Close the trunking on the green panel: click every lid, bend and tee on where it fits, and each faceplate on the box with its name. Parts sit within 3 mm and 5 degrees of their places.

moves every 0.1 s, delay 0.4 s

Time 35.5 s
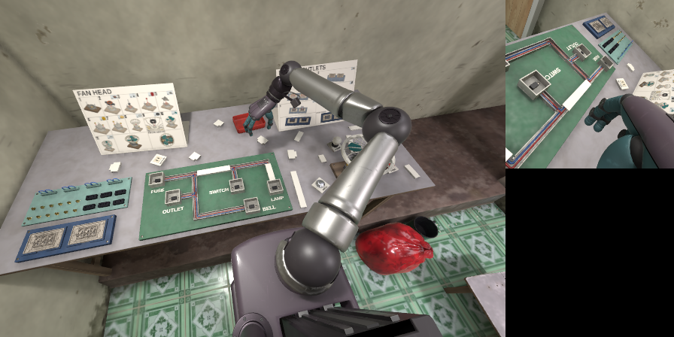C557 R509652396500600500408500462067t515505624i524588625m506588625r490540566l479539559e583592337

B497444501
B497439501
B497435501
B497433501
B497432501
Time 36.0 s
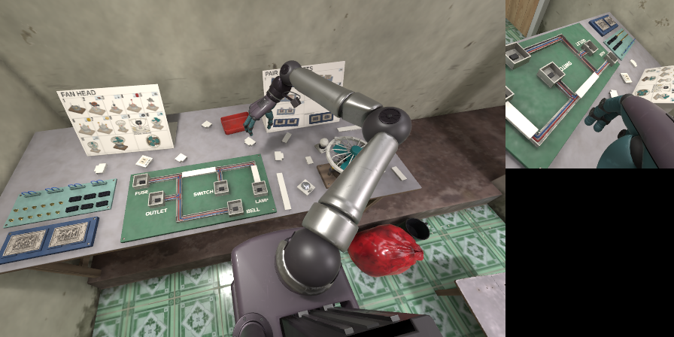C557 R509652396500600500408500462067t515505624i524588625m506588625r490540566l479539559e583592337

B497433501
B497435500
B497439500
B497444501
B498451501
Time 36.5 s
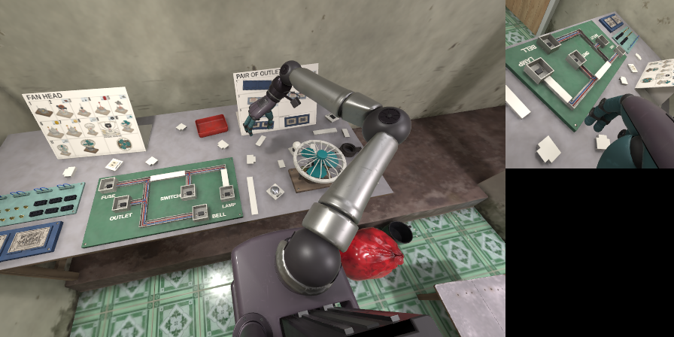C557 R509652396500600500408500462067t515505624i524588625m506588625r490540566l479539559e582592337

B498458501
B498466500
B499475500
B500485500
hold
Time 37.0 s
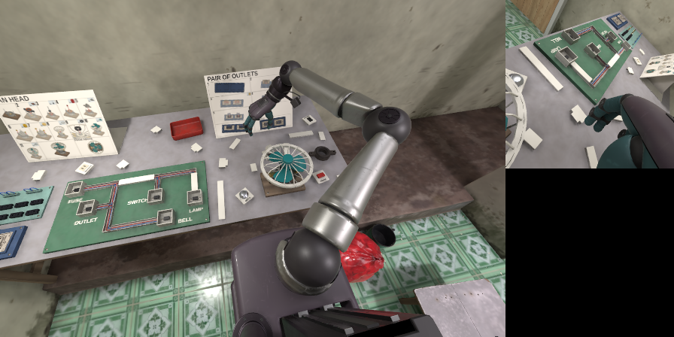C557 R508652396499600500408499462067t515505624i524588625m506588625r490540566l479539559e581592337

hold
hold
hold
hold
hold
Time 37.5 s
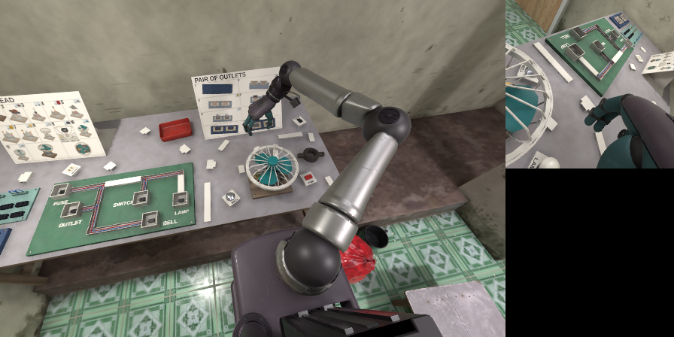C557 R508652396500600500408500462067t515505624i524588625m506588625r490540566l479539559e581592337

hold
R500501499
R500508499
R501519500500499500500
R501537501500498500500
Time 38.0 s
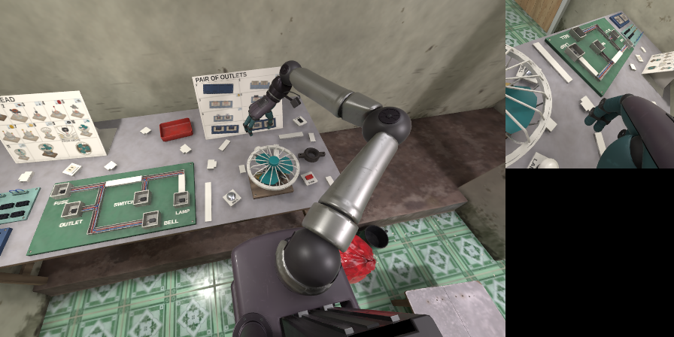C557 R509652396500600500408500462067t515505624i524588625m506588625r490540566l479539559e582592337

R502550502500497500500
R502550502500497500500
R502540501501497500500
R501524500
hold
